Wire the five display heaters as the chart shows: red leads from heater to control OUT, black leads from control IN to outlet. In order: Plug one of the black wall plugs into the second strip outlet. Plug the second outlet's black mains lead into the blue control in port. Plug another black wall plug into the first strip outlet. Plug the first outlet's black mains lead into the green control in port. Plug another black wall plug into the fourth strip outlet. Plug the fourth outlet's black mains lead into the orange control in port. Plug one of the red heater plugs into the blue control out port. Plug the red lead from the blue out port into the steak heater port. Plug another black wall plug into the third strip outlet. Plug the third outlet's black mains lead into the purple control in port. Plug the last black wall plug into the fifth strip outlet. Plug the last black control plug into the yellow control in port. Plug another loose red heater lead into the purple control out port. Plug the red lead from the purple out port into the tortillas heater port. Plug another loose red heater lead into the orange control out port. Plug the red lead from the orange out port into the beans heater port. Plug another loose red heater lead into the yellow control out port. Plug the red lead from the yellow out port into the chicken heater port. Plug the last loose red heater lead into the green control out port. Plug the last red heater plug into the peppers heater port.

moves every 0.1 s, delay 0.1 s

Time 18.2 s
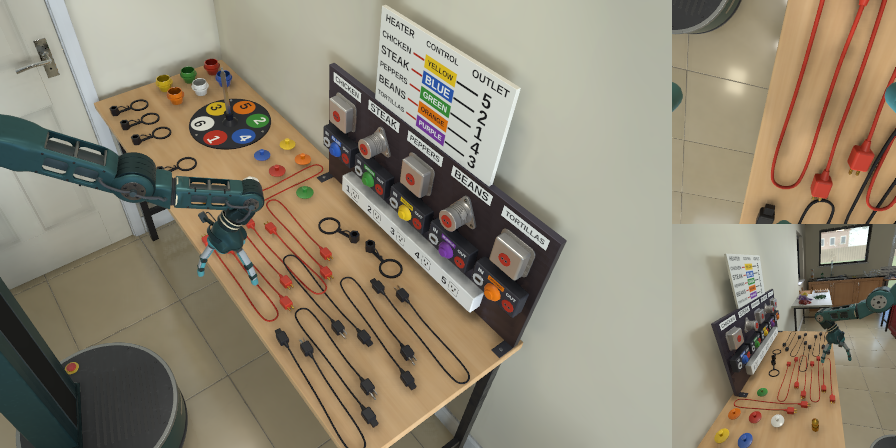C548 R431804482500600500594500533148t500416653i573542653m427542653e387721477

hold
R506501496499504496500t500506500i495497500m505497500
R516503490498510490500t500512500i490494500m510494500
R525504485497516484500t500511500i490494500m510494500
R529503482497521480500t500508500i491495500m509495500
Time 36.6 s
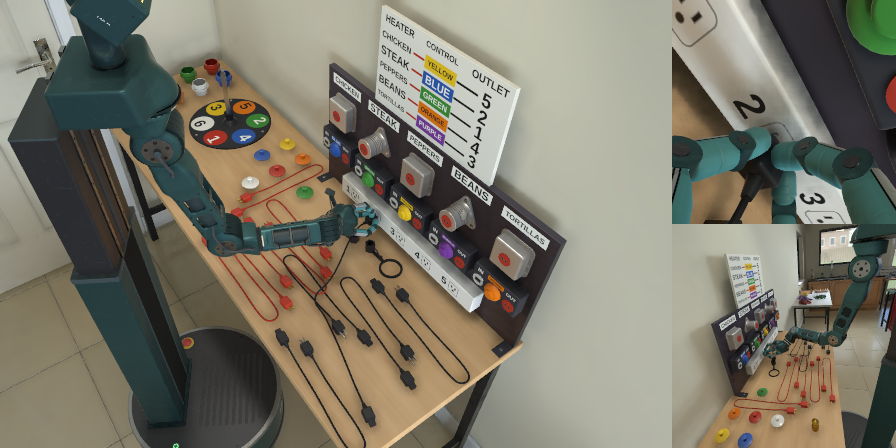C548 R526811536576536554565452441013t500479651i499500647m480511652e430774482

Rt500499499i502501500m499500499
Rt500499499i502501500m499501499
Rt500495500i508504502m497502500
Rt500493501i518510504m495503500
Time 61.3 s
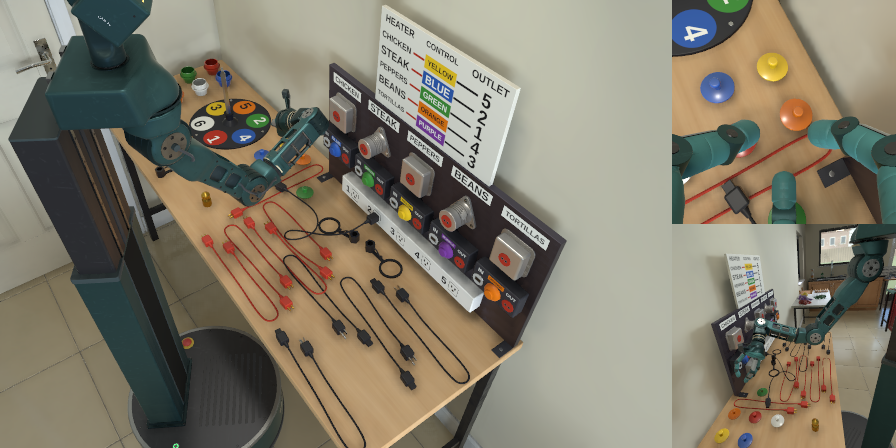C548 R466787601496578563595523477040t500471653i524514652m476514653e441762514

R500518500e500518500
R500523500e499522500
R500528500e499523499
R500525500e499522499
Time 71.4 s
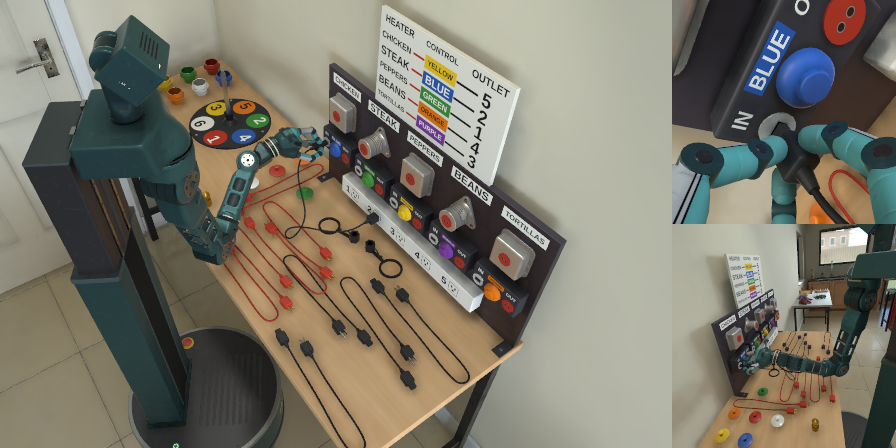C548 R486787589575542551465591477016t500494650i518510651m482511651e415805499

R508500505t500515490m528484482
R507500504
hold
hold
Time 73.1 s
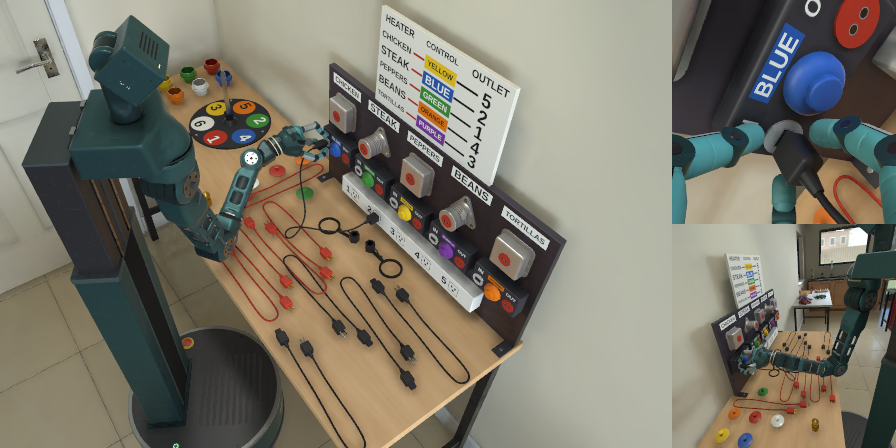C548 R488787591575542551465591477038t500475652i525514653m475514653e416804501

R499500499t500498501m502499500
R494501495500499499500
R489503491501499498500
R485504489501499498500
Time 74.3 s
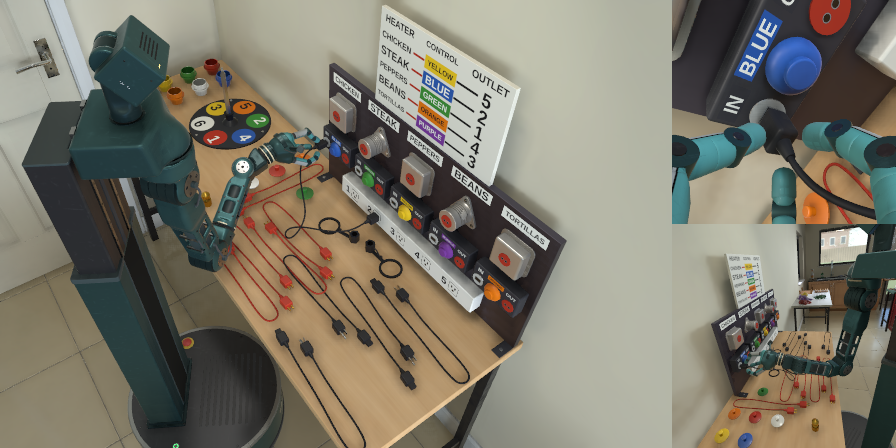C548 R482789586575539553468592477029t500477652i520511653m480512652e413806493

R500500500t500505500i495497500m504497500
Rt500504500i495497500m504498500
Rt500503499i496498498m503498498
Rt500506497i493496496m508495496
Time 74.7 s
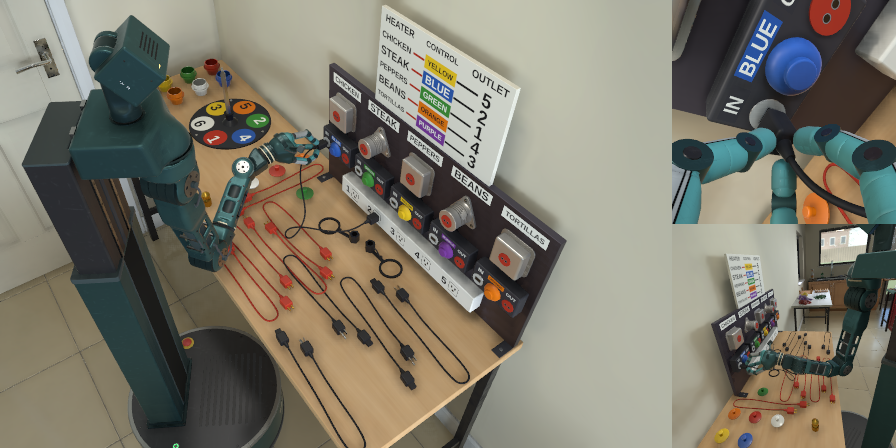C548 R482789586575539553468592477013t500485652i513508652m487507652e413806493

Rt500501499i498499499m502499499
Rt500503499i495497498m504497498
Rt500505498i492495496m508496496
R501500501
R504499503i492495496
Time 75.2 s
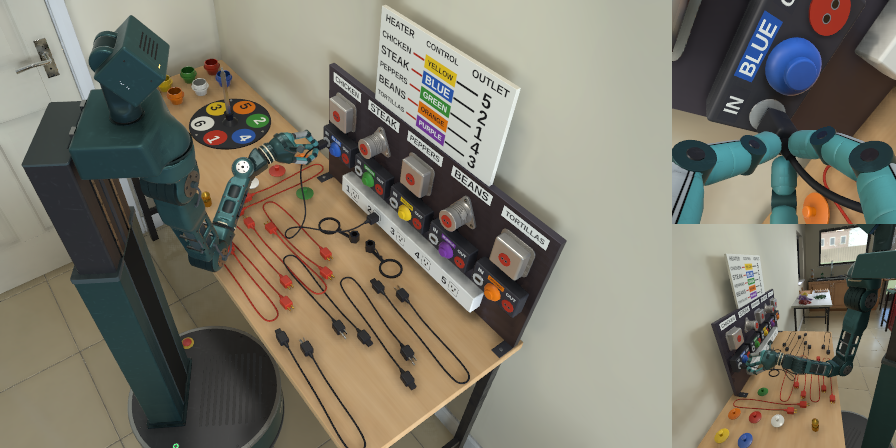C548 R482789586575539553468592477007t500490650i511506651m490506651e413806493

R508498505t500503499m508495496
R511499507i491495496
R513501508
R514502509
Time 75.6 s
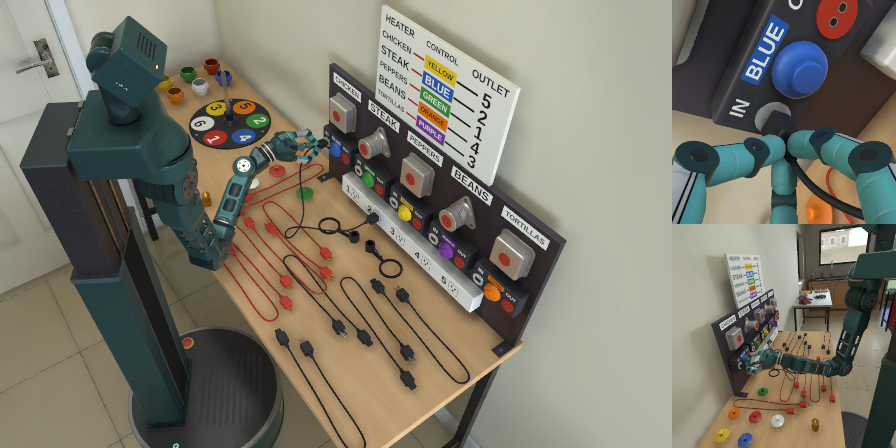C548 R483788587575539554468592477005t500492649i511506651m490506651e414806495

R514502509
hold
R512500507
R512499507
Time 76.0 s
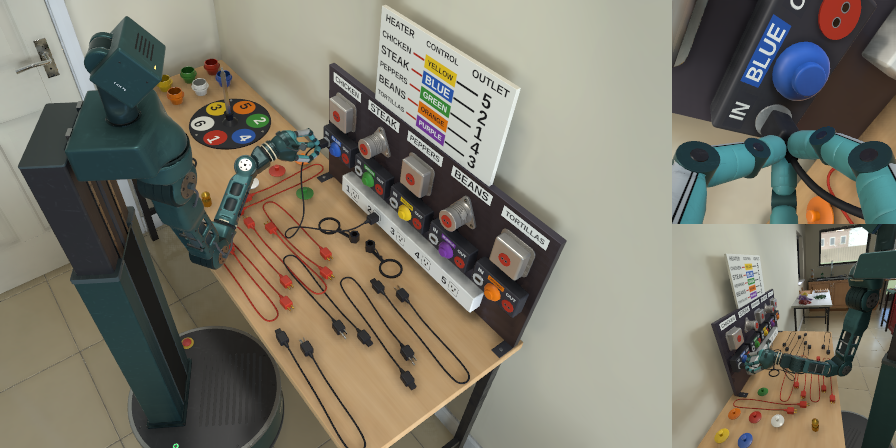C548 R484788588575540553468592477005t500492649i511506651m490506651e414805496

hold
R510499506
R508500505
hold
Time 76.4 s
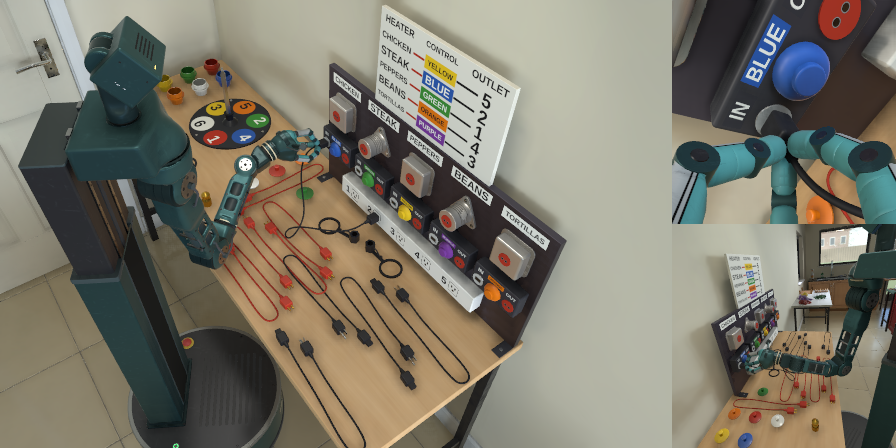C548 R484788588575540553467592477005t500492649i511506651m490506651e414805496

hold
R503500501
R498498498t500496501i496498498m503498498
R494491496t500487503i506504500m494504500
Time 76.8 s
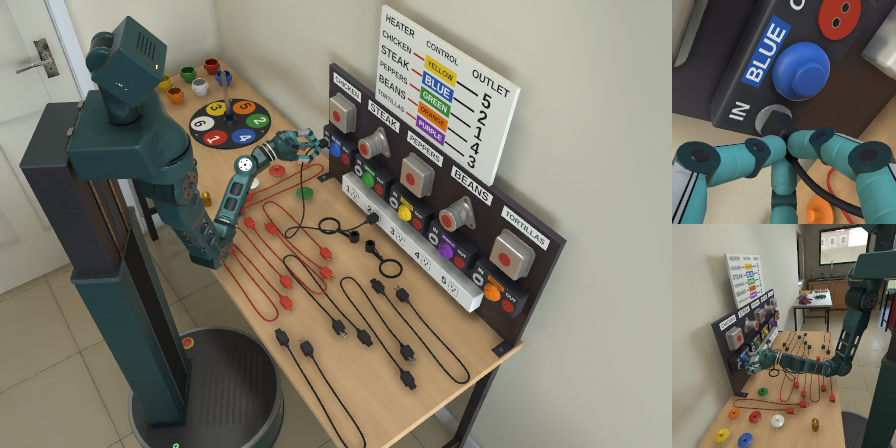C548 R484788588575540553468592477005t500492649i511506651m489506651e414806495

R490483493t500481503i513508501m487507501
R486479490t500484502i514508502m487508502
R486480491i509505501m491505501
R492488495t500497500
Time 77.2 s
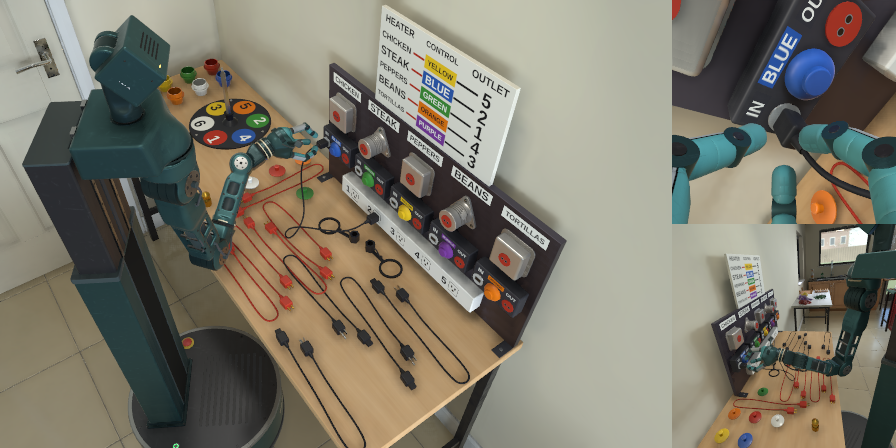C548 R480782585575539553468592477032t500475652i521512652m479512652e413806494

hold
hold
hold
R506497483502503496500
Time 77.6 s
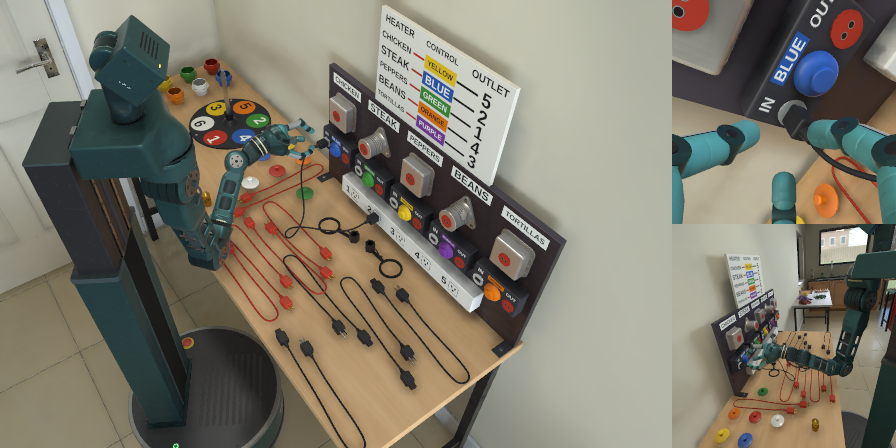C548 R478779584575539553468592477040t500472652i524514652m475514652e412806494

R512495467503506493500
R518498454501507490500
R523503448498508487500
R525509447494509487500
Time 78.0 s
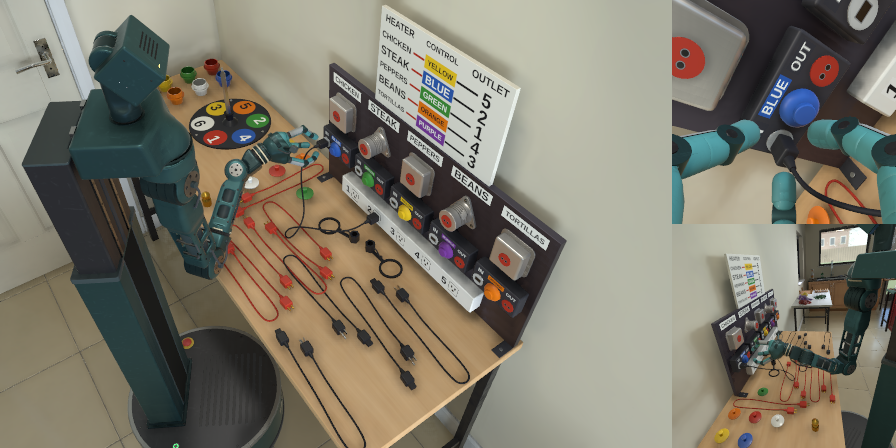C548 R484778569583529548477595481040t500472652i524514652m475514652e409808481

R526513449491509489500
R527516451490509492500
R527518451490508496500
R528518451491508499500
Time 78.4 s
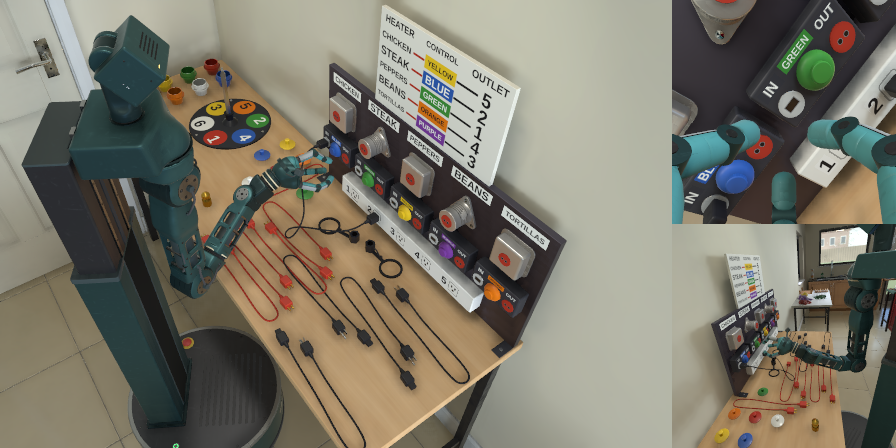C548 R496784547592522534488595471040t500472652i524514652m475514652e402807471

R529518451492508501500
R530518452493507502500
R528517455494507503500
R520511468495505502500
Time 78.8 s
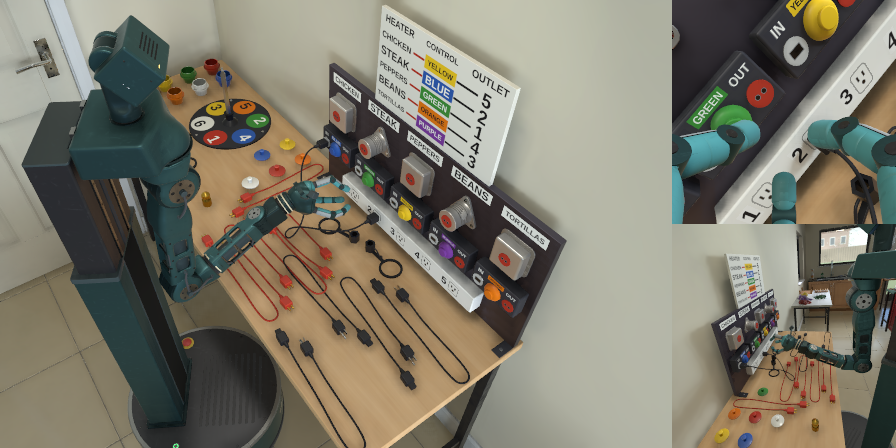C548 R508791525594527521483591462040t500472652i524514652m475514652e397807471

R512506481497503501500
R508504488499502501500
R507503490499502501500
R507503490
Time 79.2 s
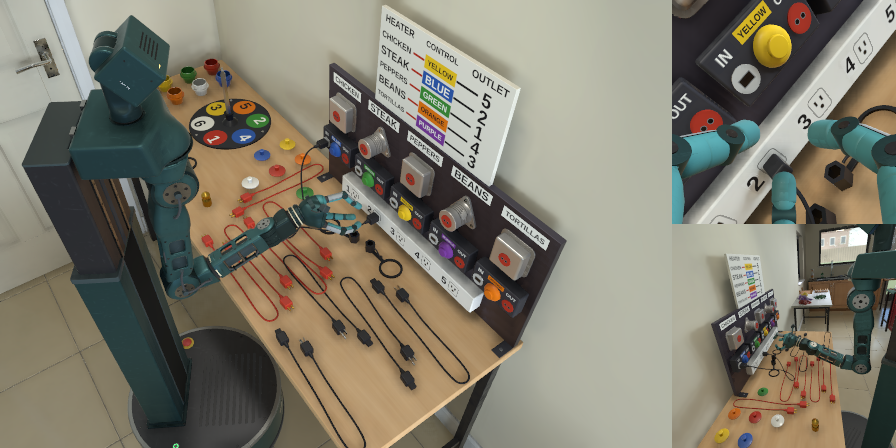C548 R514794517594529516479589459040t500472652i524514652m475514652e398807473

R507504490498502501500
R507504489498502501500
R507503489498502501500
R508503489498501502500
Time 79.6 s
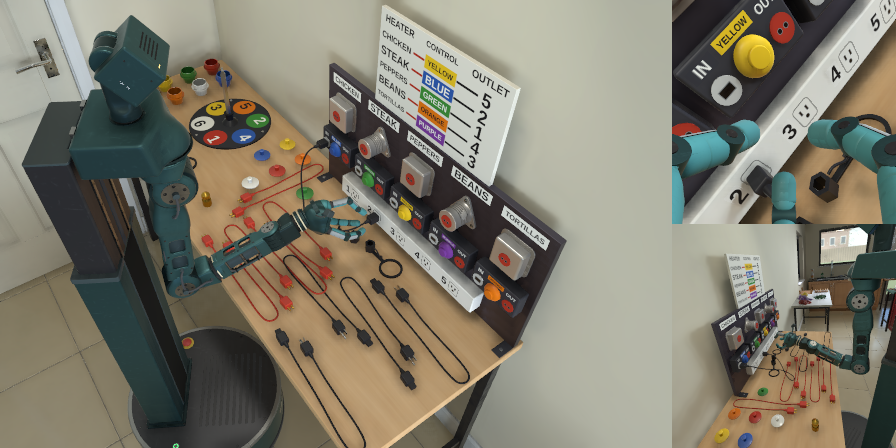C548 R517796512594531513477588457040t500472652i524514652m475514652e398807474

R516507477496502503500
R527511461493504504500
R533513452488505505500
R534514450484504506500
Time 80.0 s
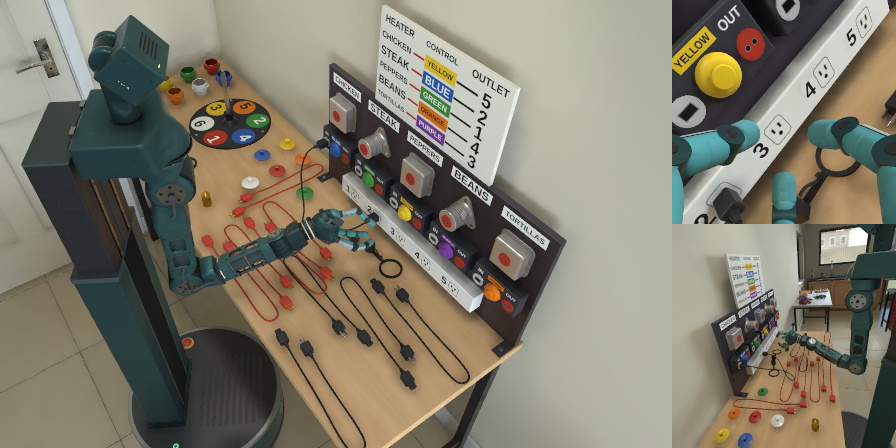C548 R523798503593535508473584453040t500472652i524514652m475514652e402808476

R532514452479504507500
R530513454474504509500
R526512457471504511500
R522511460471504513500
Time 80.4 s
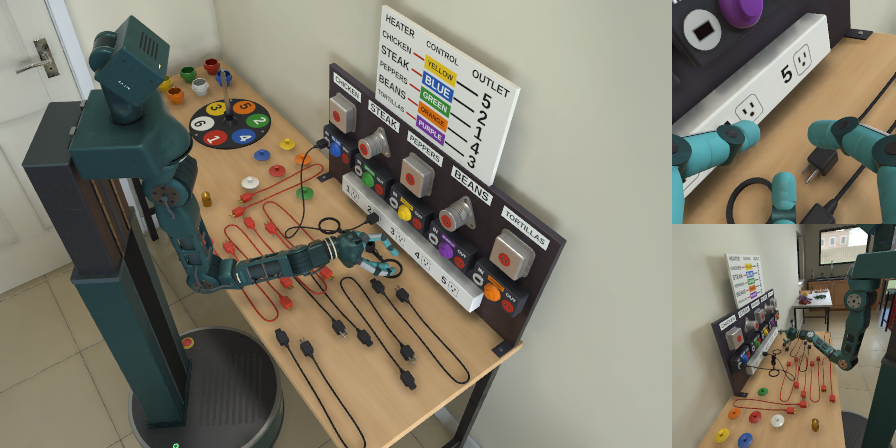C548 R539805479589545488461559429040t500472652i524514652m475514652e419807477

R519511463471505515500
R517511464472506516500
R514512466474507517500
R511512466475509519500
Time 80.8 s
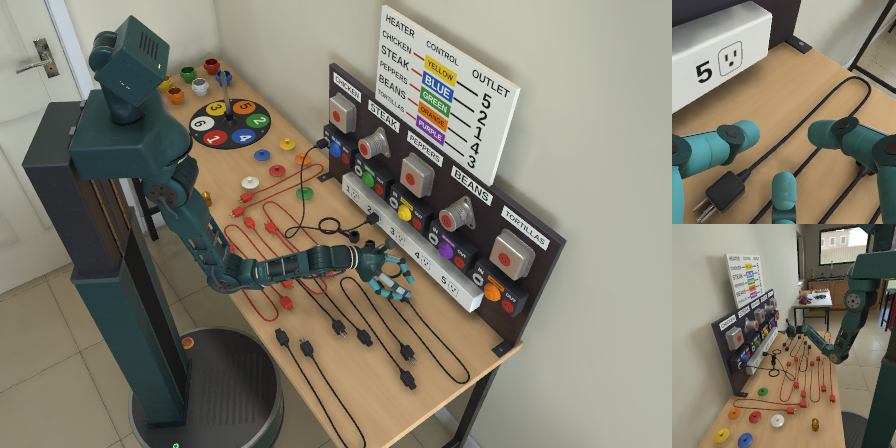C548 R547810462576552461447515417040t500472652i524514652m475514652e433804475

R508513467477510521500
R505513468479510522500
R502512473482509519500
R500510480486508515500
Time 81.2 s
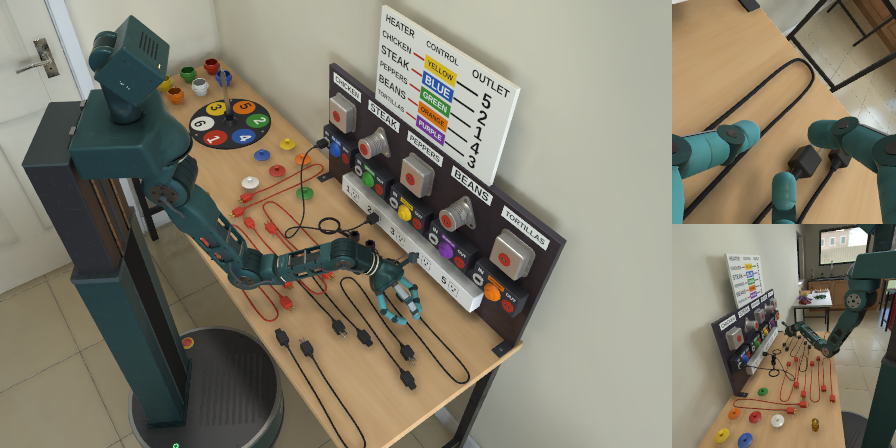C548 R549816449555555437438476425040t500472652i524514652m475514652e443800476

R499506488492505509500
hold
hold
hold
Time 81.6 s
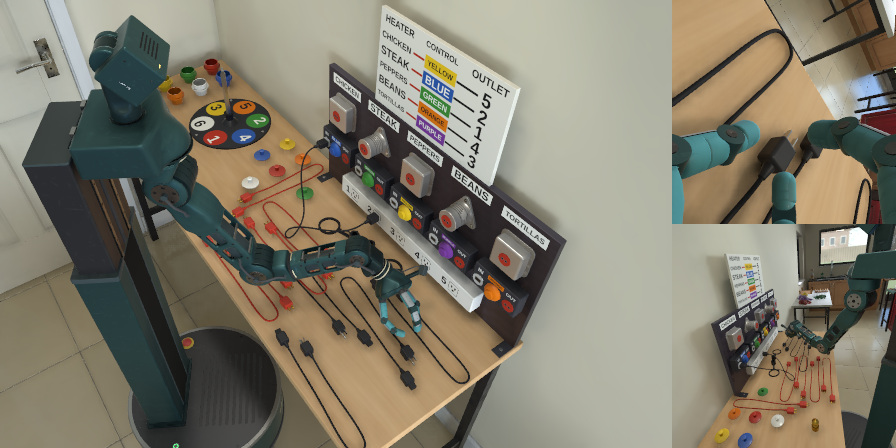C548 R549818443542553426438457434040t500472652i524514652m475514652e449797476

R497503491
R494506481501501500500
R493508476
R494509477500501500500
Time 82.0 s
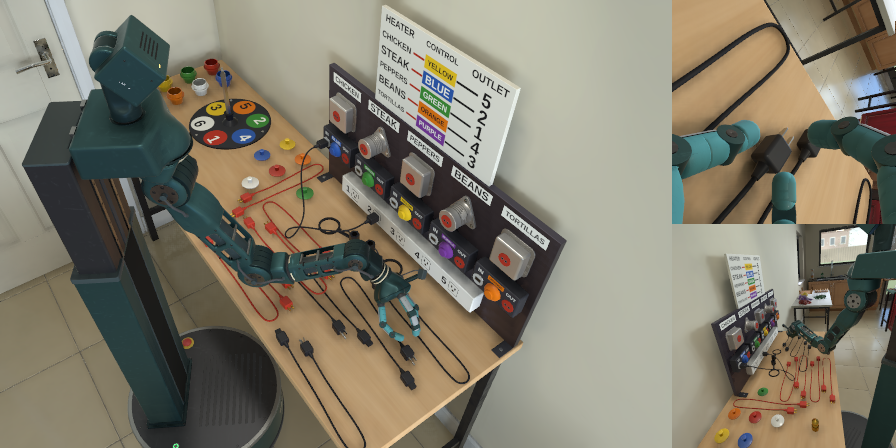C548 R547820439542553426438458434040t500472652i524514652m475514652e448797475

R496515486
R498519495
R500517500
R500511501
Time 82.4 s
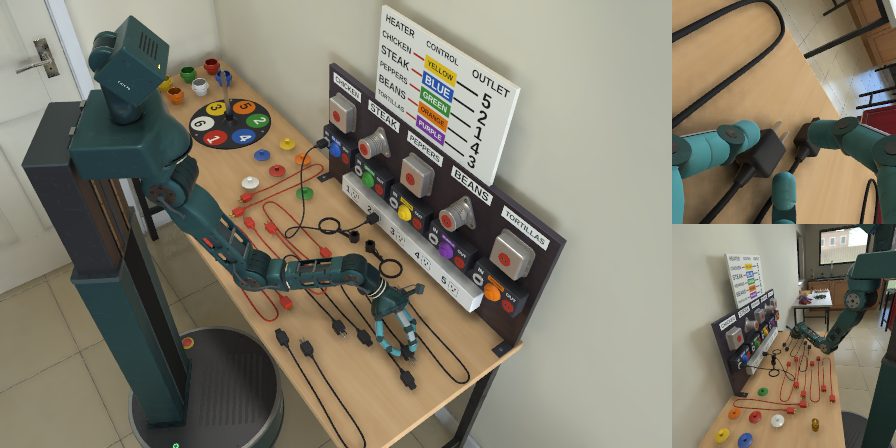C548 R546826433541553426437458435040t500472652i524514652m475514652e446798472

R500505501
hold
hold
Rt500503500i498499500m501499500
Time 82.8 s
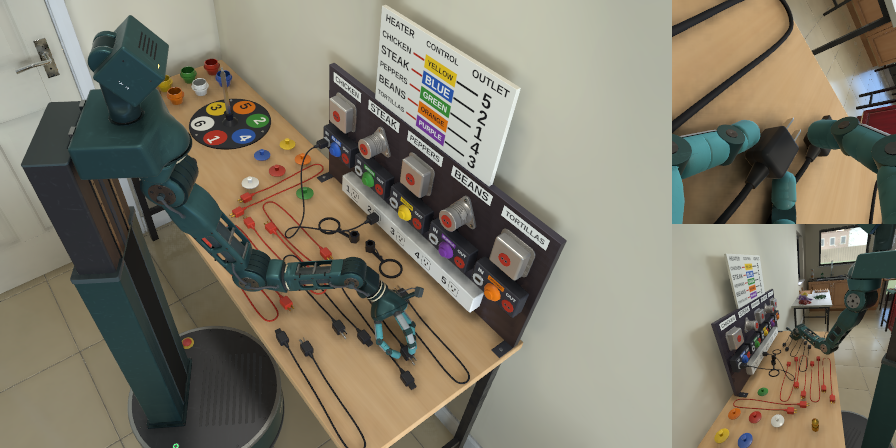C548 R546828433541553426437457435039t500472652i524514652m476514652e446798473

Rt500505500i496498500m503498500
hold
Rt500505500i496498500m503498500
Rt500505500i496498500m504498500
Rt500505500i496498500
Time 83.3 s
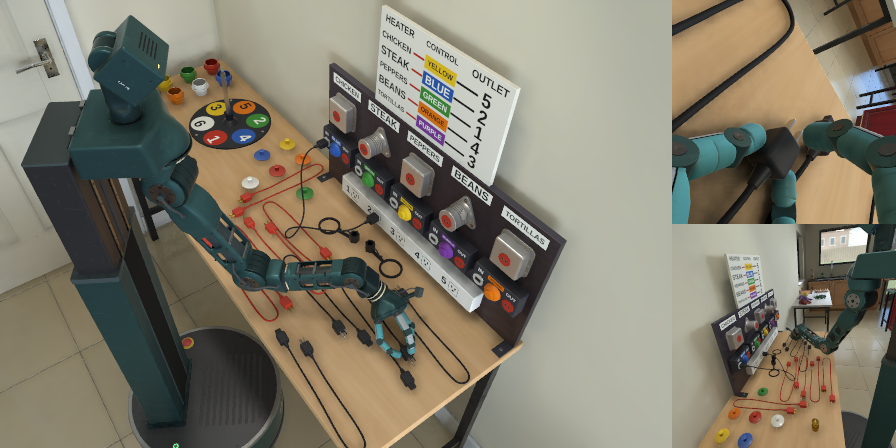C548 R545828433541553426437457435030t500478653i520512652m479512652e446798473

Rt500499500i496498500m499500500
Ri496498500
Ri496498500
R500502500i496498500
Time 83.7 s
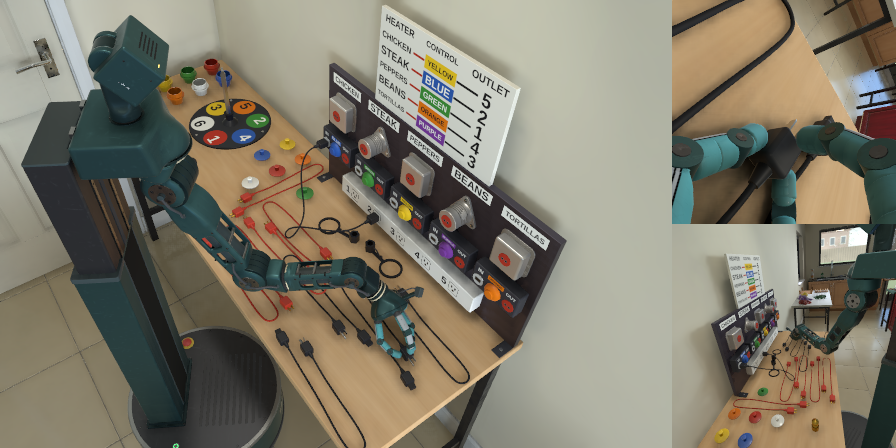C548 R546828433541553426437457435027t500477653i516509652m478512652e446798473

Ri496497500
Ri496497500
Ri495497500
Ri495497500
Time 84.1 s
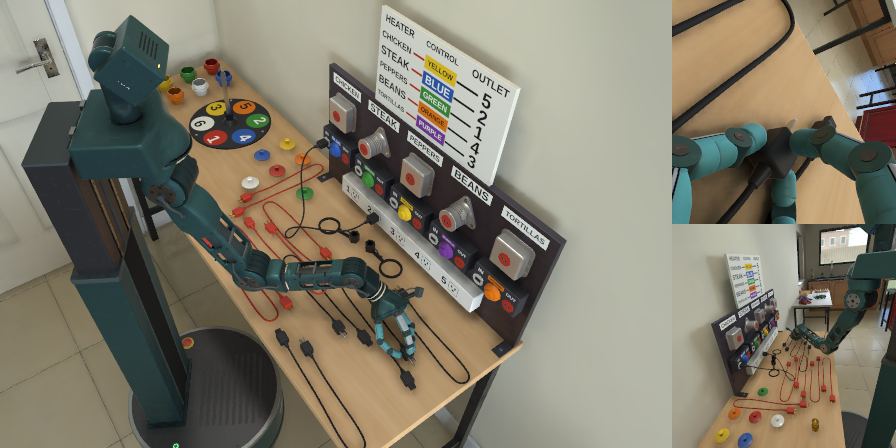C548 R546828433541553426437457435024t500477653i511506653m479512652e446798473

Ri497499500
Rt500509497i490494494m510494496
R500502500t500507497i492496495m508496497
R500497500t500507497m508496497
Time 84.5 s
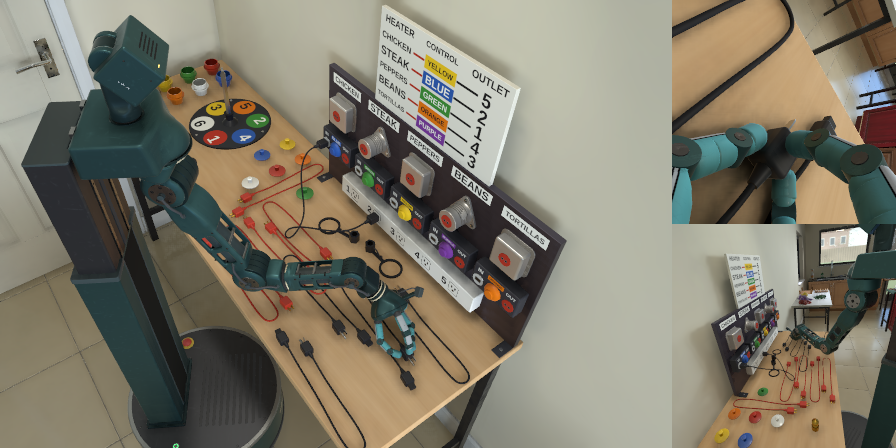C548 R546828433541553426437457435020t500479652i508505653m480512652e446798473

R500492500t500507498i491495495m508495497
R501486500t500508497i491495494m509495496
R500483500t500509497i490495494m511494496
R500488500t500510496i490494494m512493495
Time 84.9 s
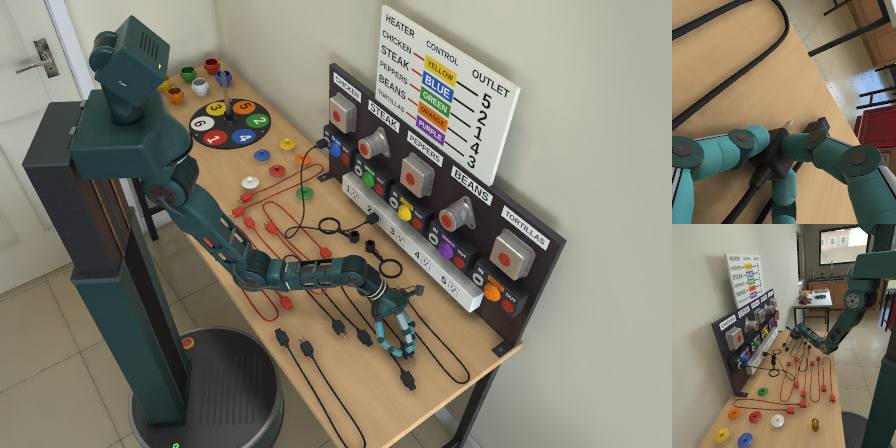C548 R546825433541553426437458435018t500479652i506504651m480512652e446798472

Ri490494493m513493494
R500500500t500511495i489494493m514492493
Rt500512495i488493492m515491493
R500498503500499500500t500513494m516491492
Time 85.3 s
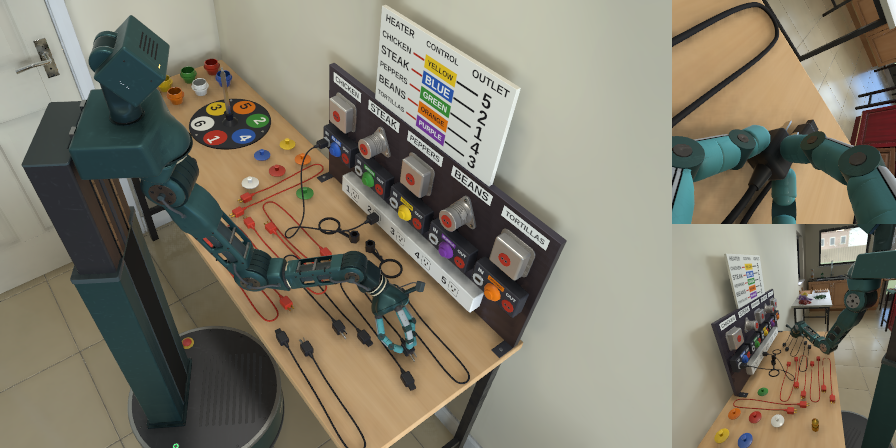C548 R546822433541553426437458435016t500480652i505503651m480511652e447798472

R498489514498494499500t500514494i487492491m517490492
R497480527497489499500t500514493i486492490m518490491
R495472538497485500500t500515493i485491490m519489490
R493468543497483500500t500516492i484491488m520488489
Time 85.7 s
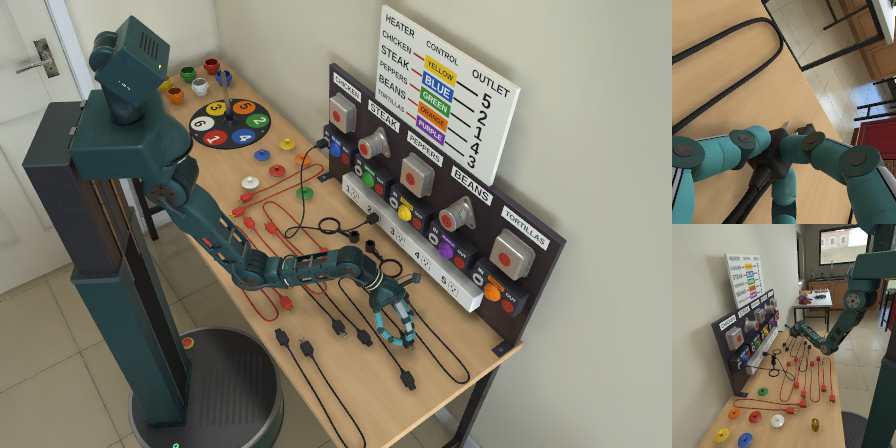C548 R545818439548551428442457431016t500480652i505503650m480511652e444799474

R491468547498482501500t500517492i483490488
R490470549499482503500i483490487m522487487
R487473549501483504500t500518491i482490486
R483476549503484504500t500519490i481489486m523486486
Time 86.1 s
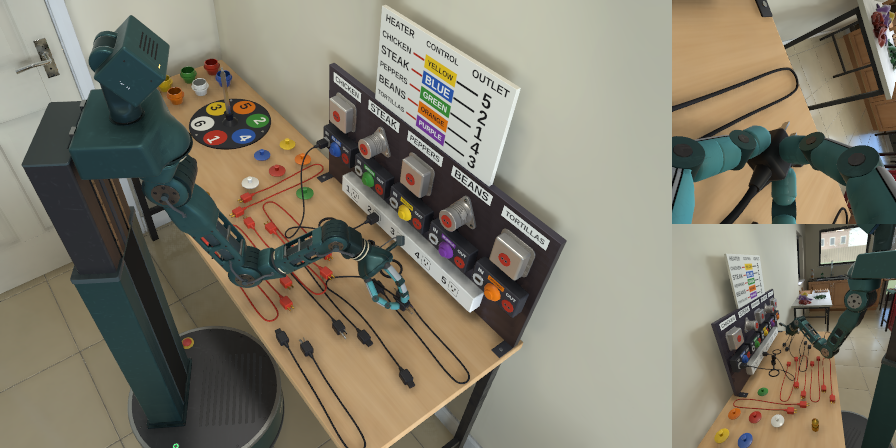C548 R542804459564550442463454420015t500480652i504503650m480511652e441801478

R479480550505484504500t500520490i480489485m524486486
R476483550506484505500t500521489i480488484m525485484
R474487550507484505500i479488483m526484483
R474490550507484505500t500522488m527484482
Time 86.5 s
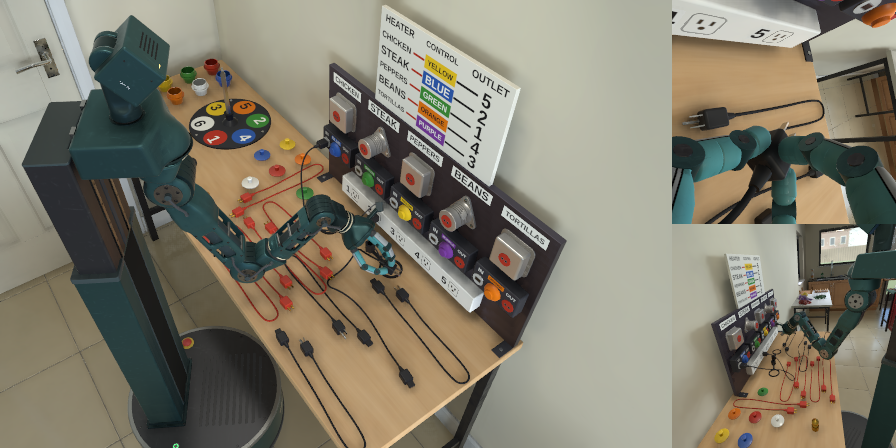C548 R532795484573558464489458410014t500480652i504502650m481511651e441800482

R475495551507482506500i478487482m527484482
R476498552507481506500
R479501553506480504500
R482505553505478503500
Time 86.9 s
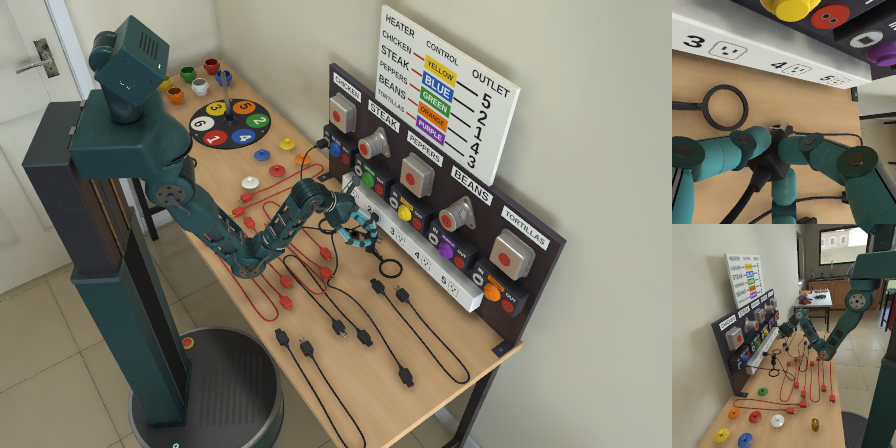C548 R521793506575565490516467407014t500480652i504502650m481511651e440801486

R483509553502474501500
R482513551499472498500
R480520548498471494500
R478527545499471491500
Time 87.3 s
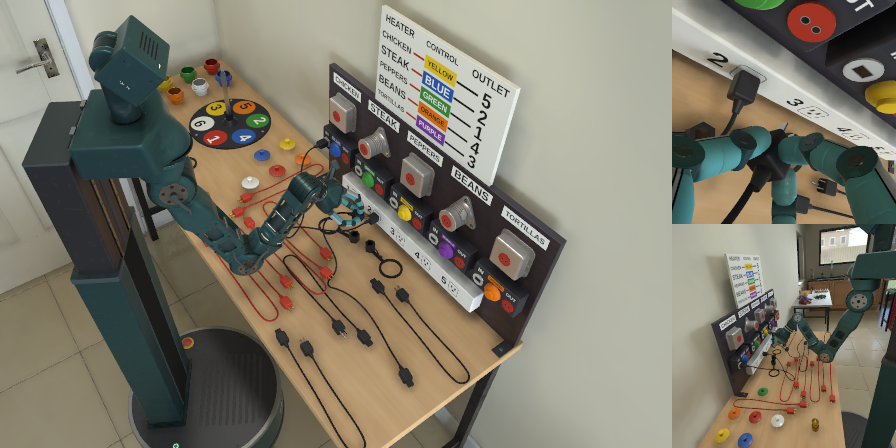C548 R514796527574566516546468417014t500480652i504502650m481511651e438801488

R478530543501474488500
R481530541503477486500m527483482
R487526534504483486500
R492519524505490489500m527483482
